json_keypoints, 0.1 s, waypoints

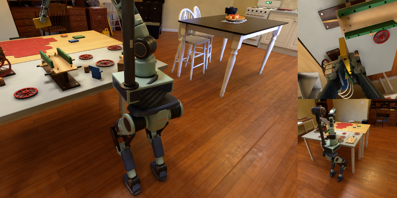R 457 425 1138, -8 43 -90, -98 -19 -1, 11. Base. Camera -790 444 1320, 73 -43 -54, -49 -87 3
{"arm": {"points": [466.5, 373.7, 1246.2, 472.0, 428.4, 1138.4, 441.8, 422.5, 1138.2]}, "base": [0.0, 0.0, 0.000]}

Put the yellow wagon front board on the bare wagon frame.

{"arm": {"points": [468.3, 368.2, 1170.5, 467.9, 427.7, 1065.8, 447.8, 423.7, 1065.6]}}
